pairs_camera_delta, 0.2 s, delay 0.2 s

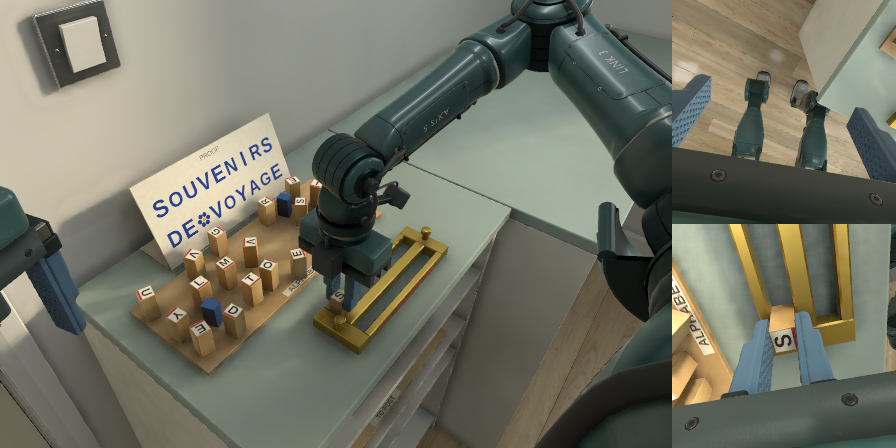R 8 97 671, -2 75 66, 79 42 -45, 19. L -207 99 296, -3 75 66, 39 -60 70, 110. Base. Camera 558, 3 -75 -66

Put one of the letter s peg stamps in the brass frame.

R: position x=-1 y=+1 z=+1 rotation rx=-0.1 ry=+0.2 rz=-0.2 grip=+15 | L: position x=+0 y=+0 z=+0
